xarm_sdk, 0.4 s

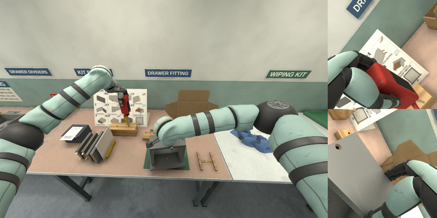R 466 -12 193, 2 -21 -98, 99 13 -1, 74, tips 9 -4 105, 18 83 106, 4 84 105. L 630 241 305, 0 -1 -100, -100 10 0, 35, tips 13 -12 105, 19 -59 105, 3 -60 105. Base. Camera 124 5 631, 81 3 -59, 3 -100 0
right.set_servo_cartesian([466.5, -11.6, 193.0, -179.6, 12.4, 97.4])
right.set_gripper_position(783)
right.move_thumb(9.4, -3.5, 104.6)
right.move_index(17.6, 83.0, 105.5)
right.move_middle(3.8, 83.7, 105.4)
left.set_servo_cartesian([630.0, 240.6, 305.4, -179.9, -0.5, -95.7])
left.set_gripper_position(372)
left.move_thumb(12.9, -11.7, 104.7)
left.move_index(18.9, -59.1, 105.4)
left.move_middle(2.8, -60.0, 105.3)
base.move(0.0, 0.0, 0.0)

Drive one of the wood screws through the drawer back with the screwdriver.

right.set_servo_cartesian([466.0, -13.1, 184.5, -179.4, 12.7, 97.4])
right.set_gripper_position(622)
right.move_thumb(16.0, 48.6, 97.0)
right.move_index(17.1, 48.4, 104.6)
right.move_middle(3.7, 64.7, 104.4)
left.set_servo_cartesian([634.8, 156.4, 283.0, -179.9, -1.0, -95.7])
left.set_gripper_position(214)
left.move_thumb(17.9, -58.7, 83.7)
left.move_index(16.1, -27.4, 91.0)
left.move_middle(3.4, -43.0, 98.9)
